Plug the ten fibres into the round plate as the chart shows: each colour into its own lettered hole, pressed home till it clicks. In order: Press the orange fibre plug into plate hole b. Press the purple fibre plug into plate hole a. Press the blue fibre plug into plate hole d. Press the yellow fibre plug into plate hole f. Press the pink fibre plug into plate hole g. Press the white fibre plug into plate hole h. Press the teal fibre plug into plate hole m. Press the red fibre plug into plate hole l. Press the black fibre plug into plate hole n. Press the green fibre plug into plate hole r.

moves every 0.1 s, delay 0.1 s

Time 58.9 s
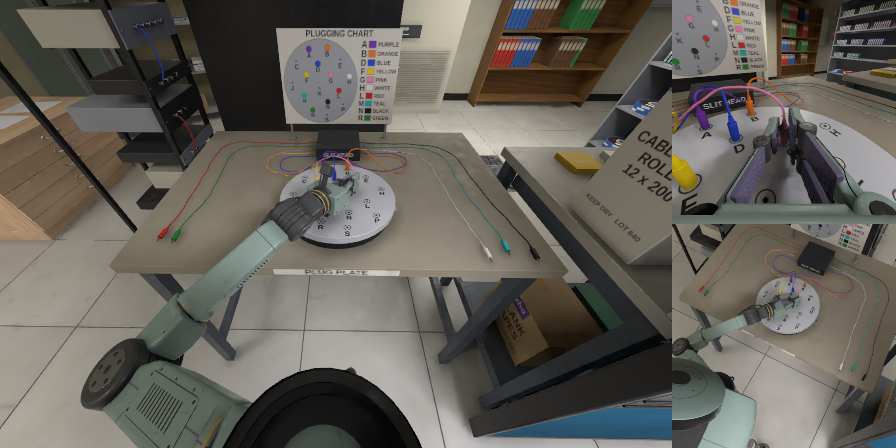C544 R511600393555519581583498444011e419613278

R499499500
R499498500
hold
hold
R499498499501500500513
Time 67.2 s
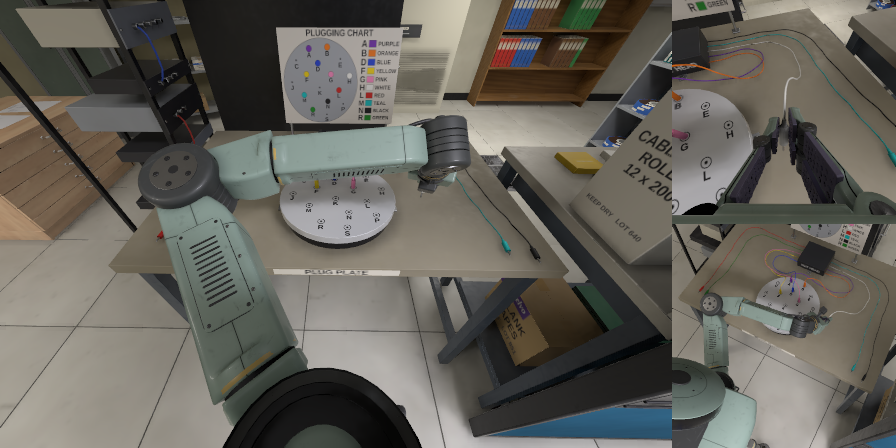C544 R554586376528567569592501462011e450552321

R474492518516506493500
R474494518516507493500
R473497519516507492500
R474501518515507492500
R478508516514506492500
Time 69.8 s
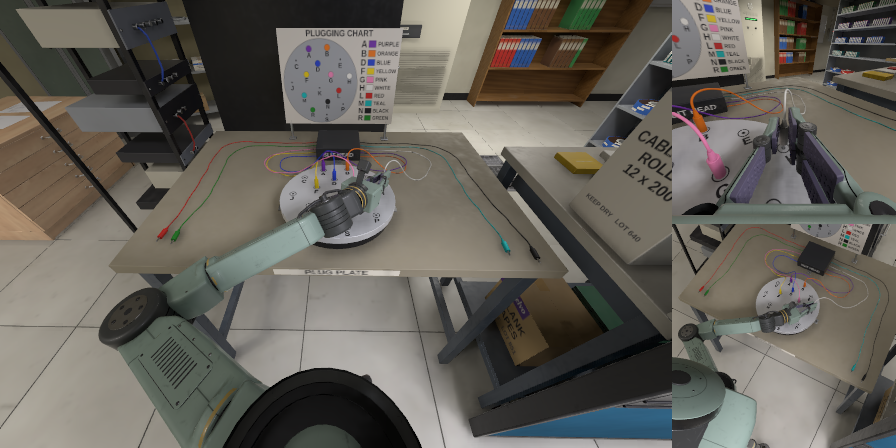C544 R532597391555520581583498444011e423601294

R499509499
R499510500
R500511501
R500509501
R500508500
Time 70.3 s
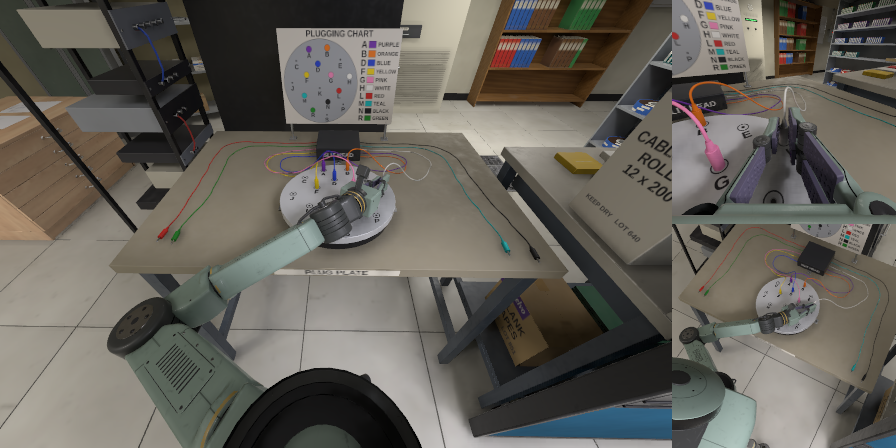C544 R531600391555519581583499444011e424607293

hold
R500504500
R500501500
R500499500
hold
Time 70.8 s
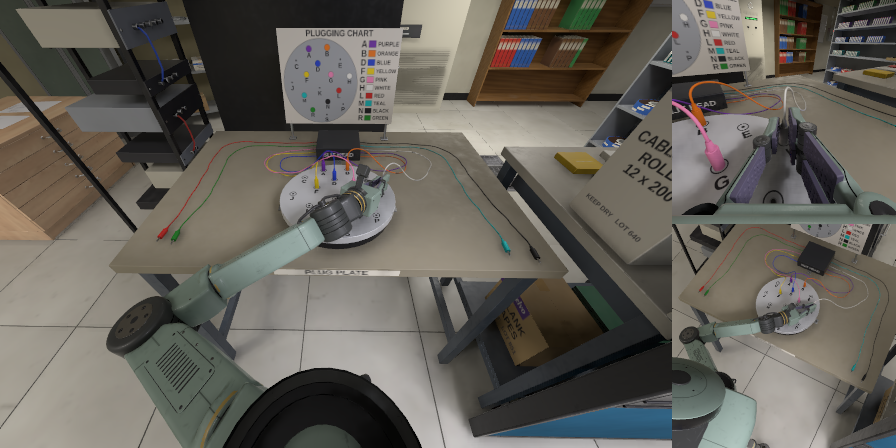C544 R531600391555520581583498445011e423606293

hold
hold
R499499500500500500513
hold
hold
hold
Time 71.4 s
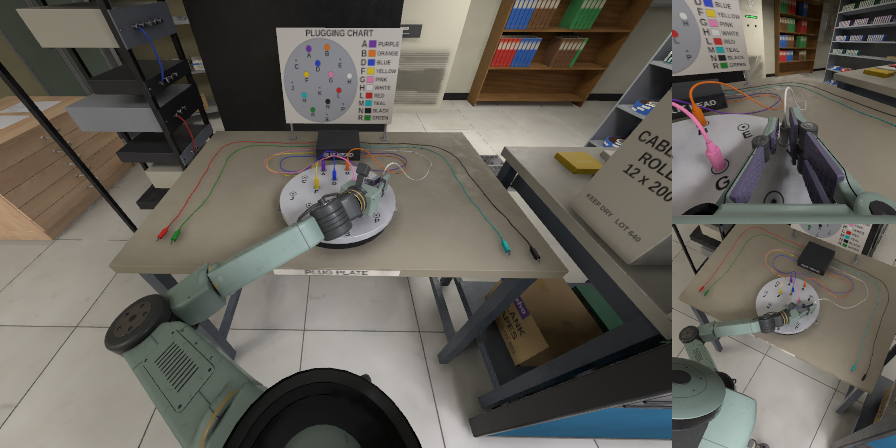C544 R531599391554521581583498445016e423605293

hold
hold
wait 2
R496493493
R493486487499500501500
R497479486494498503500e491464503
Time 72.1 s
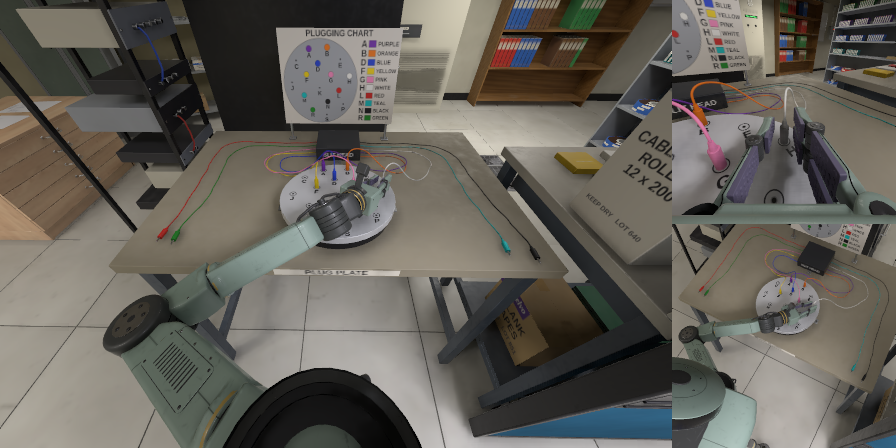C544 R530598389554521581583498445024e422604292

R506476487489496506500e498447518
R520482485486495509500e510442532
R529492485485495509500e523448540
R533497486485495509500e532452541
R534499486484494509500e537455540
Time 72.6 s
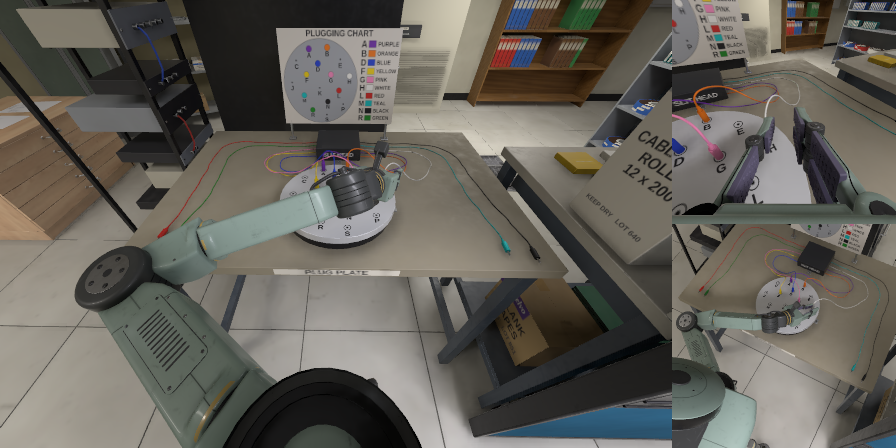C544 R537589381545543578587498451024e425579303

R534500486484494508500e542461537
R533501486484495508500e544465532
R534502486484495507500
R534502486484495507500
R534503486484495507500
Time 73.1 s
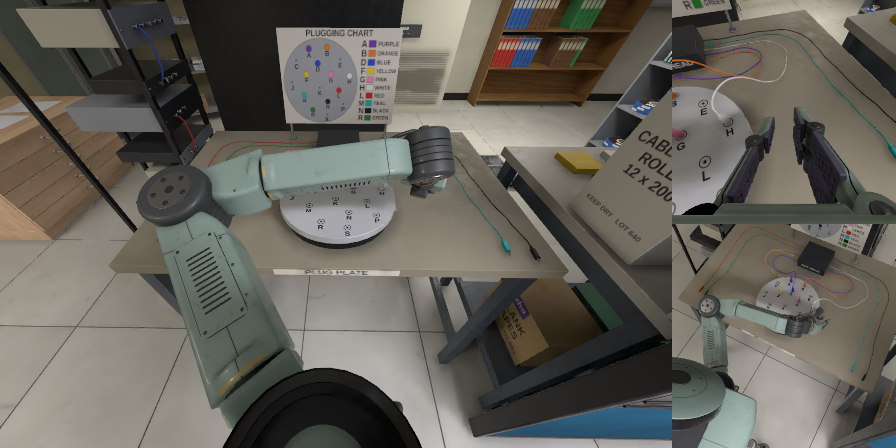C544 R555589373529570565592499461024e449559322

R534502486483495506500
R534502486483494506500
R533502486484494506500
R534502486484495505500
R535503485483495504500
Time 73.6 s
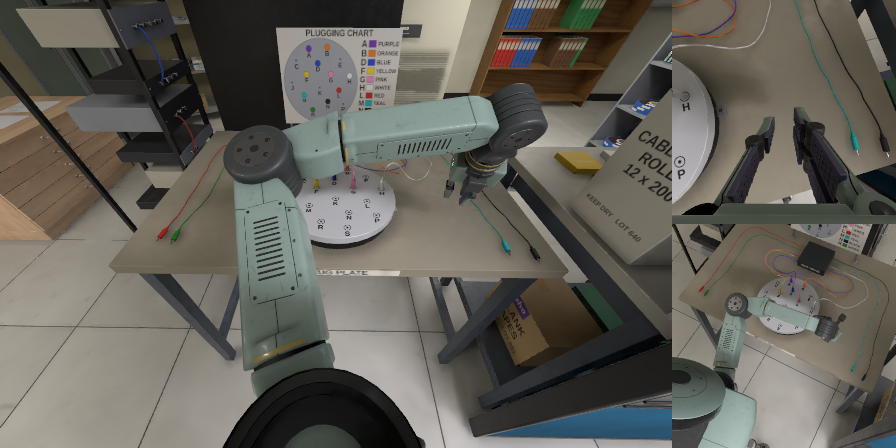C544 R574590365513590542596500471024e477550332

R534503486483495504500
R533504486483495504500
R534506486483495503500
R534508486483495503500
R530511487485495503500
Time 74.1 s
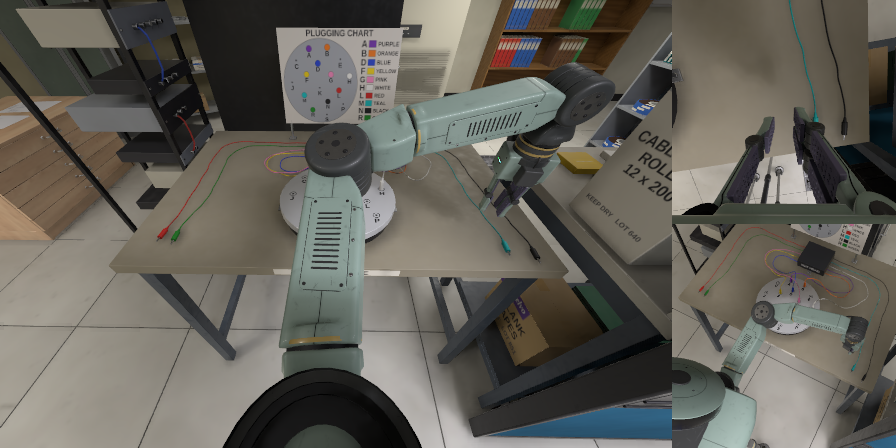C544 R593592357502599510598500481024e505552334

R526512489488496502500
R520515492491497501500
R514516494496499500500
R508512497
R503508499500500499500
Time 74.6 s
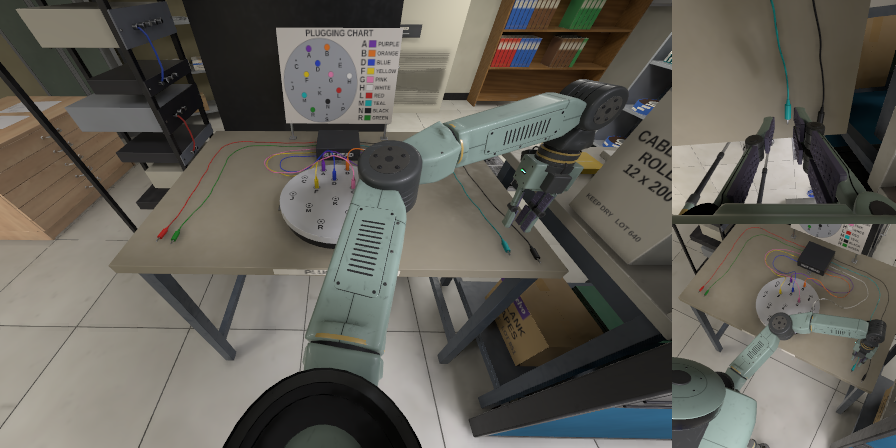C544 R605599351498599490599500487024e522558332

R501504500
R500502500
hold
hold
hold
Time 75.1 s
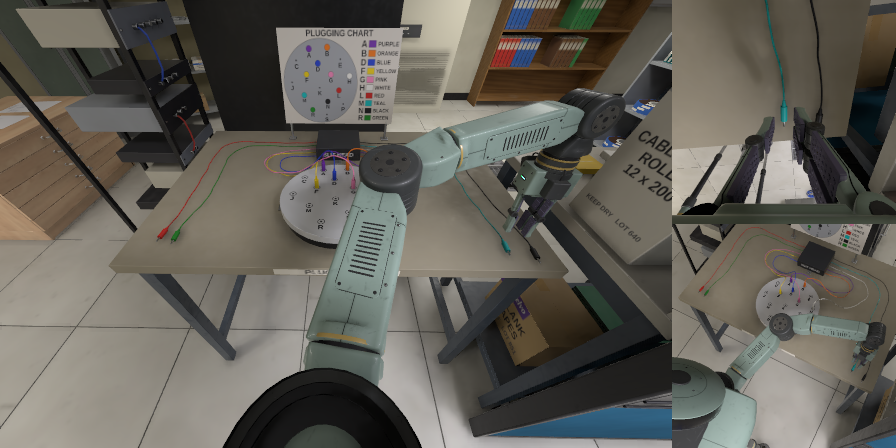C544 R606602351499599490599500487024e522559333

R500507501
R500515502
R500520503
R501519503
R501516501
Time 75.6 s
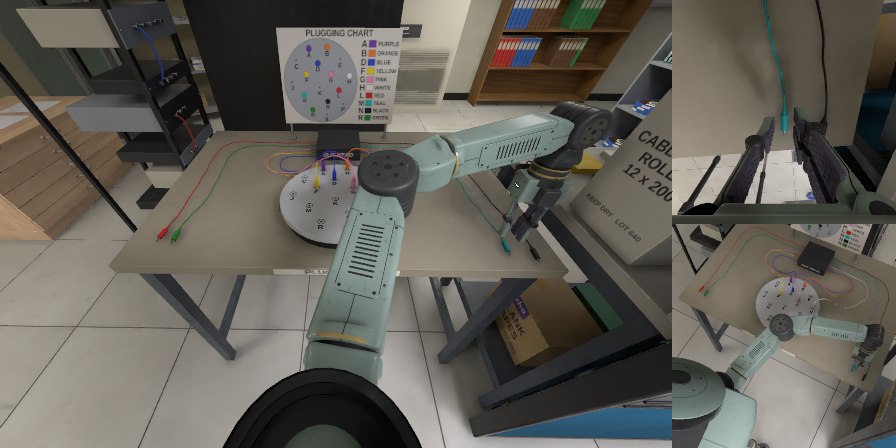C544 R606609352499599490599500487024e521562333

R500514500
R499512500
R500509500
R500505500
R500503500
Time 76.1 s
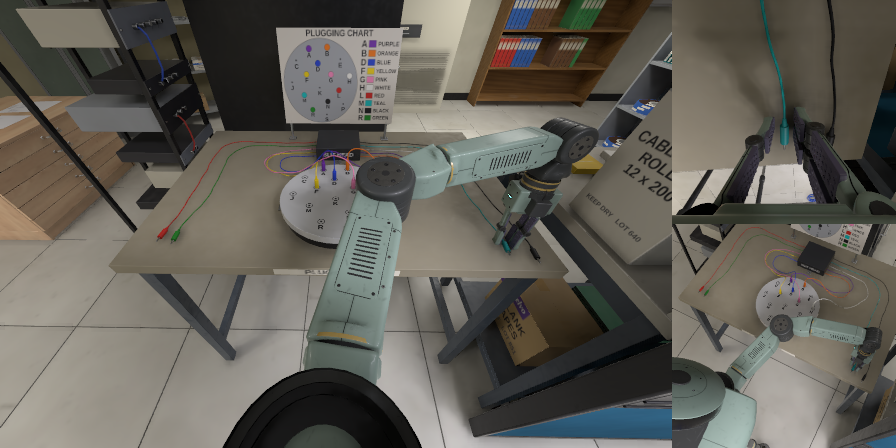C544 R607615352499599490599500487024e521565334

hold
hold
R500503500500499501476
hold
hold
hold
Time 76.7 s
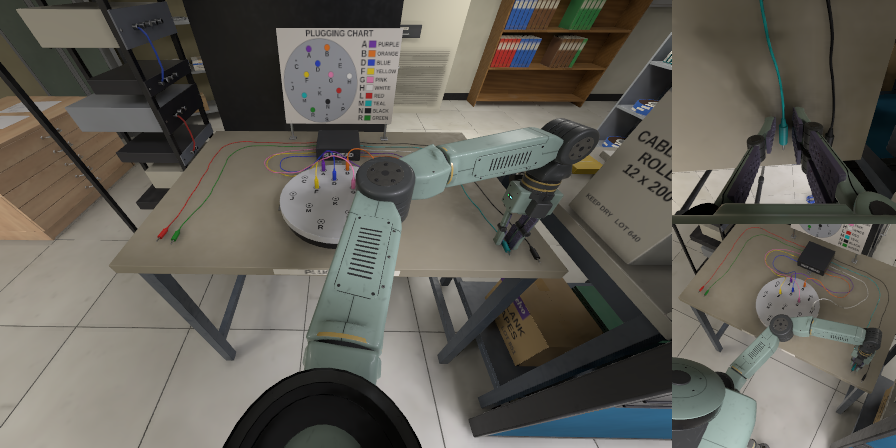C544 R607615352499600490599499488018e521565334

hold
hold
hold
hold
R499491500
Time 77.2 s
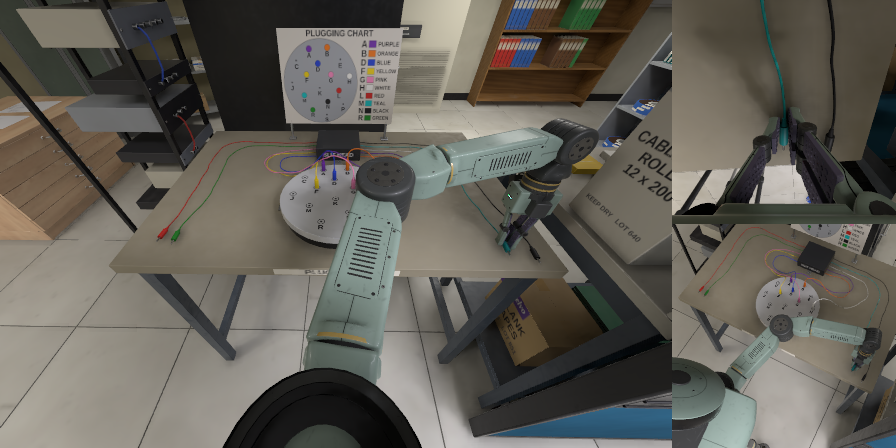C544 R607615352499600490599500488011e521565334

R498480501500501500500
R495466501504503499500e495486499
R489458502509504499500e488479499
R480455504513506498500e475472499
R471459506515507498500
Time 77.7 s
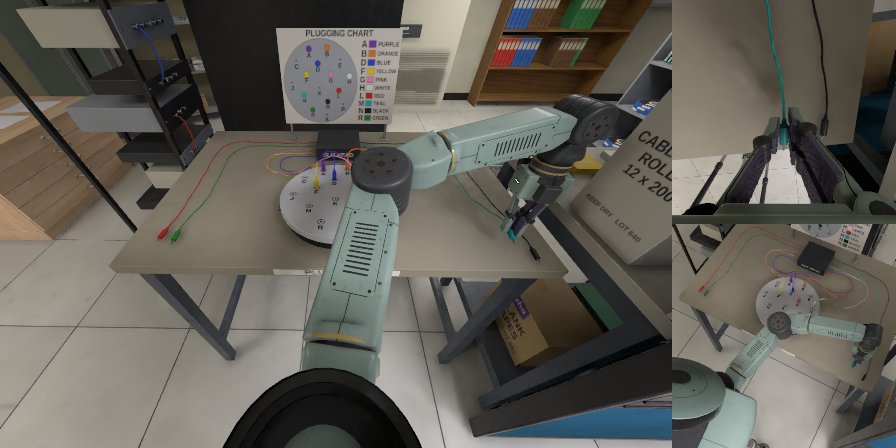C544 R604602353500600497599499484011e518559334

R463467507515508497500
R457475508515508496500
R452484509515507496500
R449492509515507496500
R448497509515508495500
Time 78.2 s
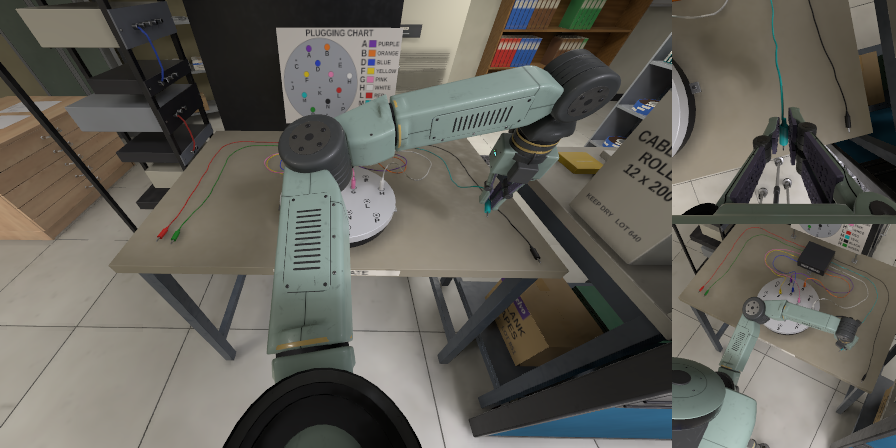C544 R583585357509596526595499470011e490547333

R448499509514508494500e432515485
R450499509514508494500
R450500509514508494500
R449500508514507493500
R448500509514507492500
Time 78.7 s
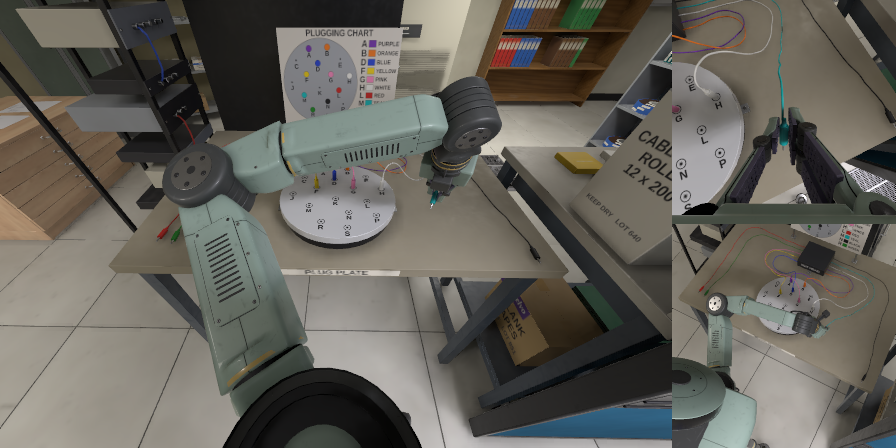C544 R554584362525583550590499455011e451556323

R449499509514508492500
R450499508513508491500
R448499508513508491500
R448499509513508491500
R453500508512507491500
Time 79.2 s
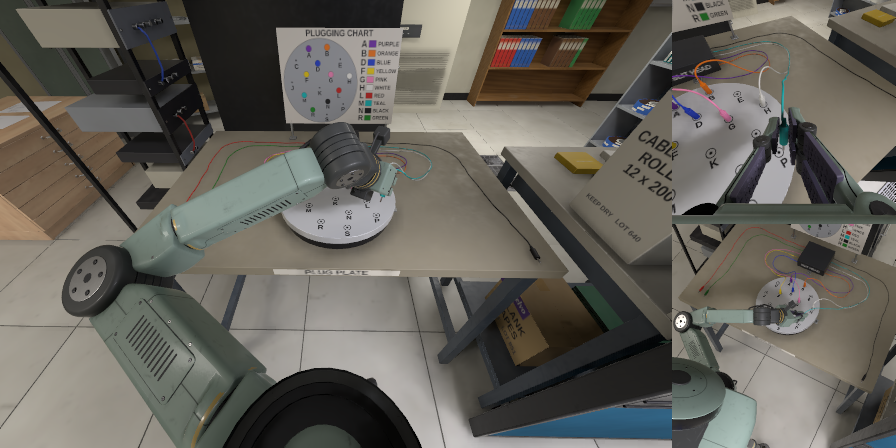C544 R526584367546562563582498442011e421581296

R455500508511506490500
R457501507511506491500
R460502506510506492500
R460503506509506491500
R463505506508506492500
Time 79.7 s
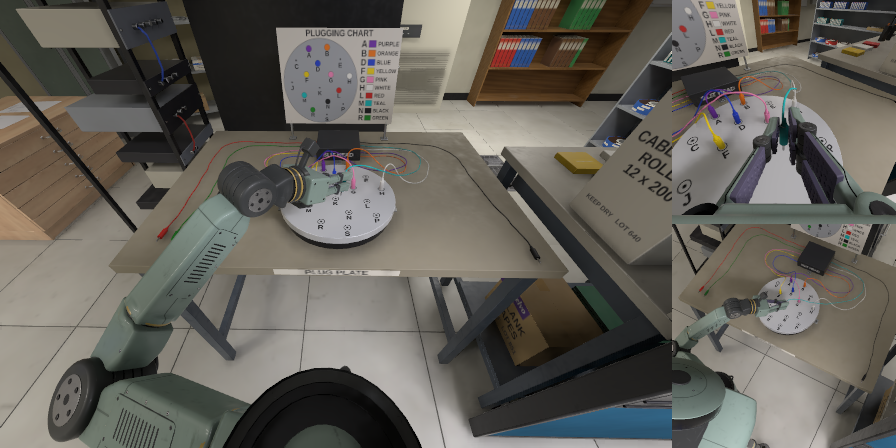C544 R501584371563538567573498432011e415610271

R465508506508506493500
R468511505506505494500
R476514504503503496500
R485516503502501498500
R492513501
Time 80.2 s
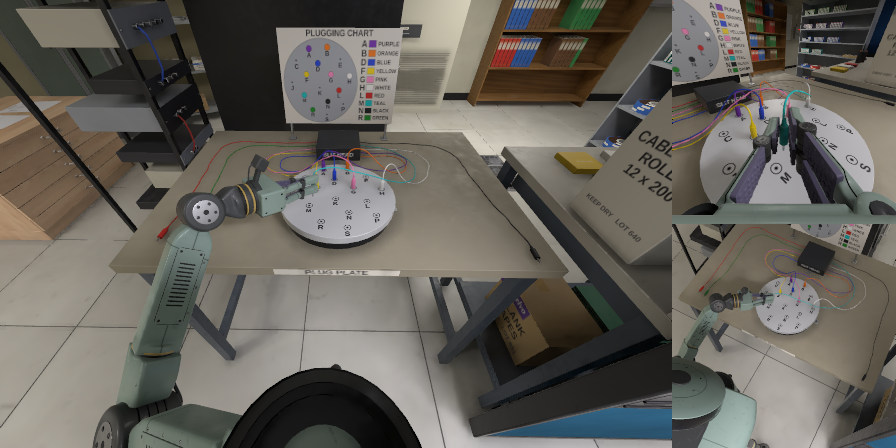C544 R483589374574521564566497425011e422627262

R496508500
R499504500
hold
hold
R500500500
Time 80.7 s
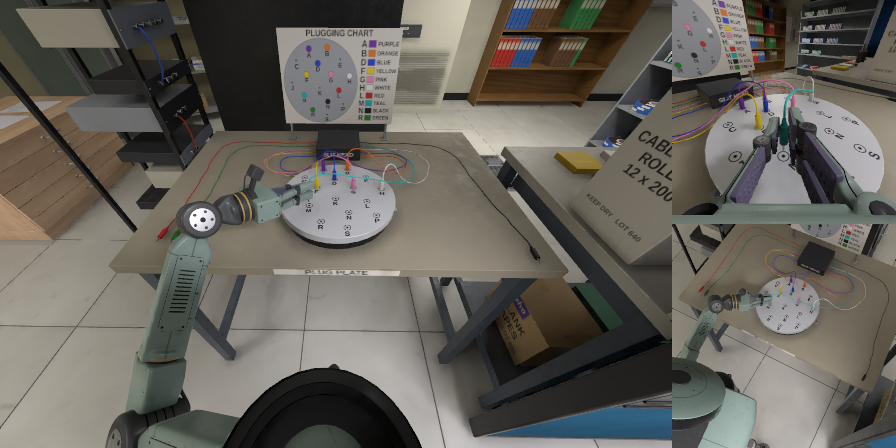C544 R481593375574521564566497425011e424631260

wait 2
R500503500
R501506500500500501500
R501507500
R500505500
R500504500
R499505500
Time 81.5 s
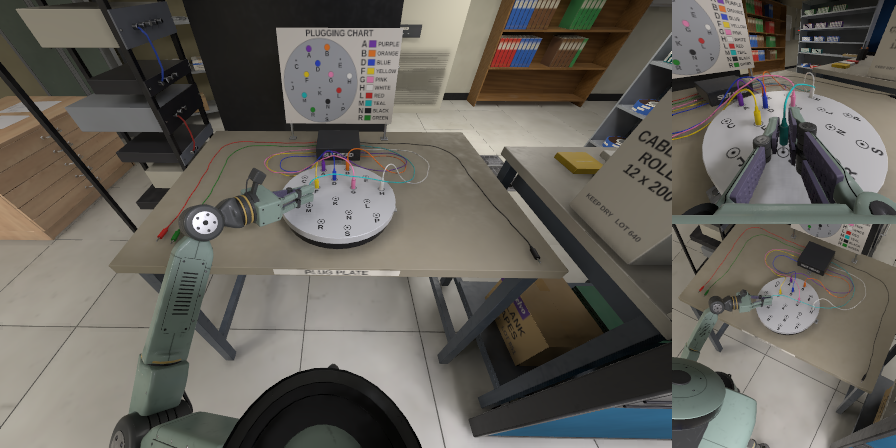C544 R481596374574521564566498425011e425632260

R498505499
R498505498
R498507498
R498509499
R499508499
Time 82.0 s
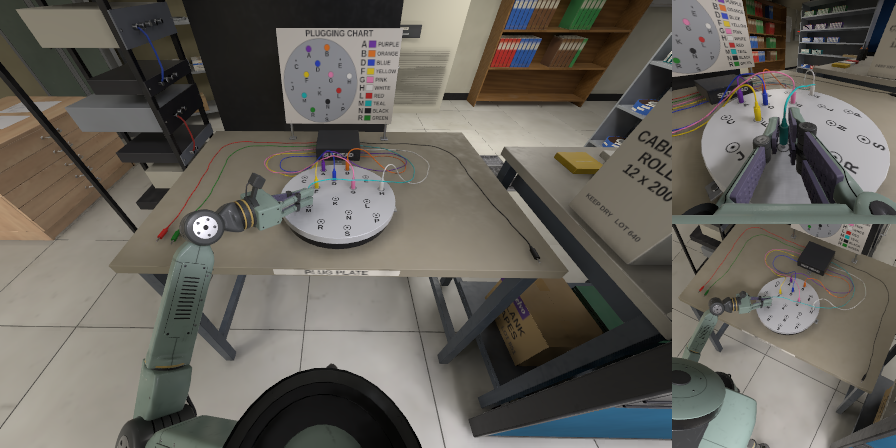C544 R481598374574520564566498425011e427634259

R499509500
R500509501
R500508501
hold
hold
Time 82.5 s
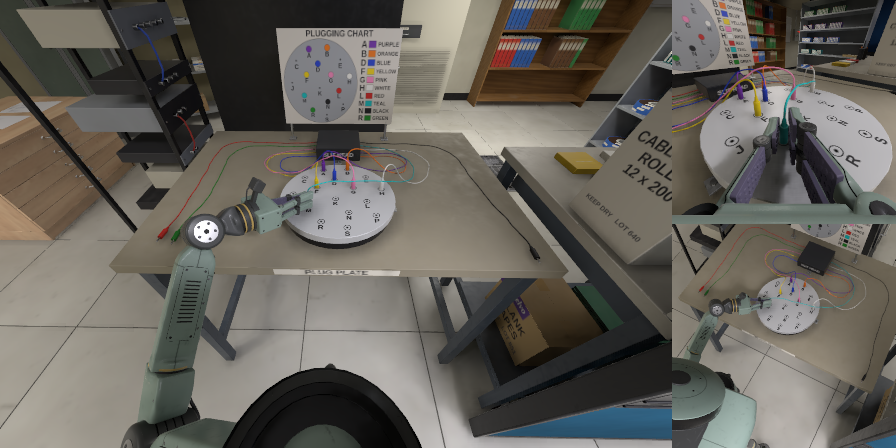C544 R480600374574520565566498425011e428636258

R500503500
R500500500
R500498500
R499498500
hold
hold
